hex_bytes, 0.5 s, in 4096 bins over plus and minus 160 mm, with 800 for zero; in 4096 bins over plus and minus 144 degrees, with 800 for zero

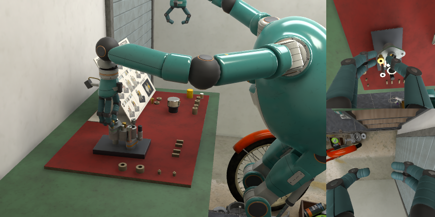R 84 312 1931, -1 100 0, -98 -1 18, 42, tips 0 -30 129, 12 29 130, -12 29 130. L -161 479 1035, 0 100 1, 33 -1 94, 20, tips 0 20 146, 12 -16 146, -12 -18 147. Base. Camera 610, 1 39 92, 100 -2 0

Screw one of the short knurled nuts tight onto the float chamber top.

800800800800800800AAA8008008008008008008008008007F97EB7D87FF803641D6D800800800800800800800800800800800800
